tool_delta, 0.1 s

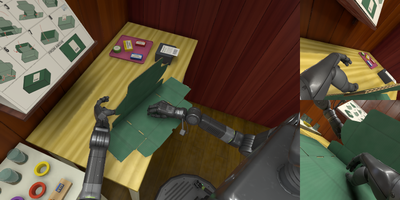R 40 832 503, -64 74 21, -70 -67 22, 9, tips 16 38 123, 23 62 125, 6 62 125, -10 40 66, -21 39 59. L -150 718 491, 52 34 78, 84 -3 -55, 67, tips 14 -5 124, 24 -87 126, 7 -87 125, -10 -40 66, -21 -39 60. Base. Camera 852, 3 81 58, 100 -4 0

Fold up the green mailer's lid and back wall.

R500496502501500500517t498483504i500500500m500500500r500499500l500500500 L498471503501501499499t499500500i500499499r500500499l500500500 B500500500
